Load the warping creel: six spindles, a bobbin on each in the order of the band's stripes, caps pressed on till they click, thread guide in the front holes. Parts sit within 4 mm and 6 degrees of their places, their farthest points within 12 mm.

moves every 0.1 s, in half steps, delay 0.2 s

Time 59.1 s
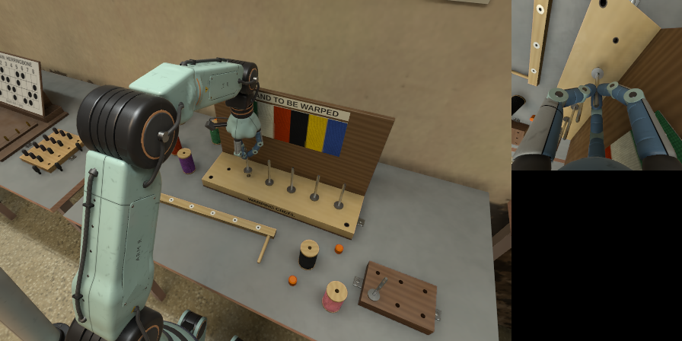C547 R487649405500600498542502591003t500491645i508505645m492505645e454561331

R500530500
R500534500
R500530500
R500524500
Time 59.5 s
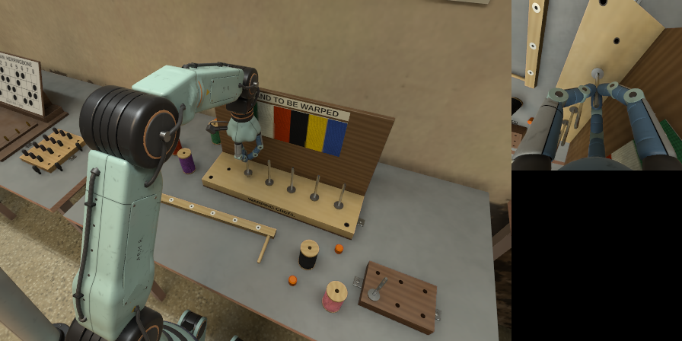C547 R487655405500600498542501591002t500491645i508505645m492505644e455562332

R500516500
hold
hold
R500506500t500504497i495497497m505497497
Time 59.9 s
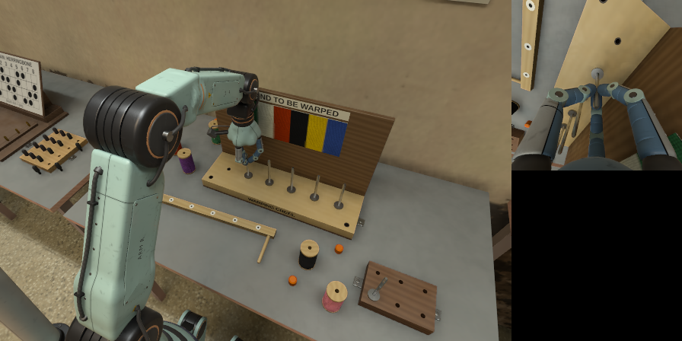C547 R487656405501600498542501591004t500490645i508505645m491505644e455563332

R500504500t500501500i500499500m501500500
Rt500498500i502501500m498501500
R500498500t500496500i504502500m497502500
R500468500t500488500i510506500m490506500
R503436496t500486501i513507501m487508501
R519424477i510505501m490506502
R538428455i506503501
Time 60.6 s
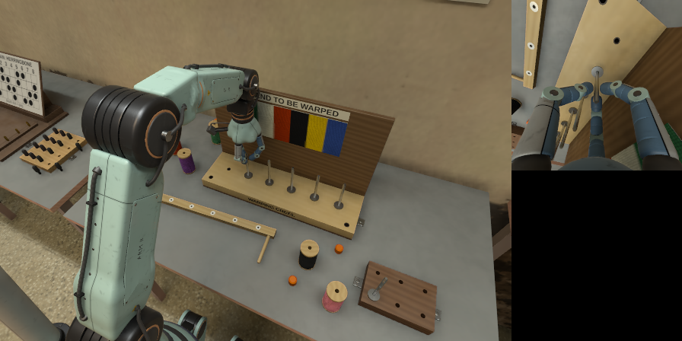C547 R487650405500600498542501591023t500480646i516510645m483509645e455561330

R556444436
R565464423
R570478416i501500501
R570488416500500500500
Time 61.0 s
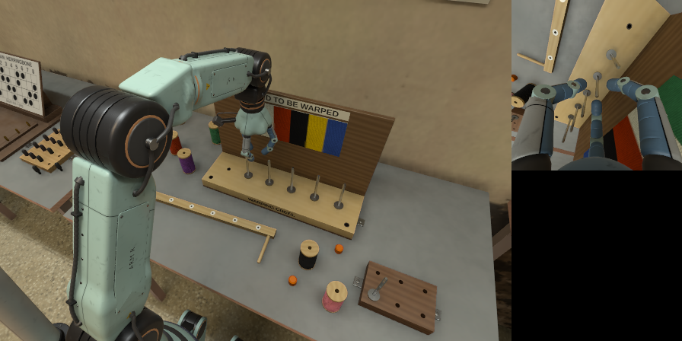C547 R498638392500600499542501591034t500475646i522513646m478512646e454556321

R570494416
R570500416500500500500
R571504414
R571508412
